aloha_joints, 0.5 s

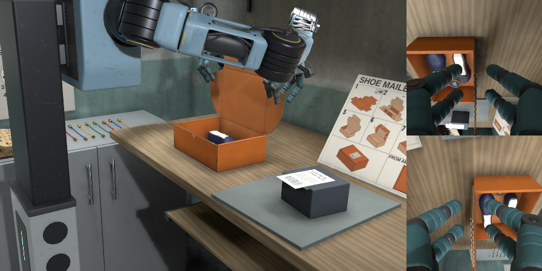R joints 71 33 -65 79 85 -89 -136, 553 -119 1089, 0 30 -95, -100 4 1, 29, tips 18 -23 131, 19 22 131, -19 23 131, -19 -22 131. L joints 65 39 -53 74 82 -97 -153, 561 216 1088, -3 -30 -95, 100 -5 -1, 29, tips 19 22 131, 19 -22 131, -19 -22 131, -19 23 131. Torso joints 830. Base. Camera -339 -1060 1376, 53 79 -31, 83 -55 1
[1.142, 0.683, -0.928, 1.300, 1.433, -1.685, -2.678, 0.26, 0.019, 0.022, 0.131, 0.019, -0.022, 0.131, -0.019, -0.022, 0.131, -0.019, 0.023, 0.131, 1.243, 0.576, -1.132, 1.386, 1.479, -1.552, -2.367, 0.26, 0.018, -0.023, 0.131, 0.019, 0.022, 0.131, -0.019, 0.023, 0.131, -0.019, -0.022, 0.131, 0.830, 0.000, 0.000, 0.000]

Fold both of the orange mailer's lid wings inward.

[1.142, 0.682, -0.928, 1.299, 1.434, -1.685, -2.678, 0.27, 0.019, 0.023, 0.131, 0.019, -0.023, 0.131, -0.019, -0.023, 0.131, -0.019, 0.024, 0.131, 1.248, 0.534, -1.139, 1.372, 1.465, -1.545, -2.339, 0.27, 0.018, -0.023, 0.132, 0.019, 0.023, 0.131, -0.019, 0.023, 0.131, -0.019, -0.023, 0.131, 0.830, 0.000, 0.000, 0.000]
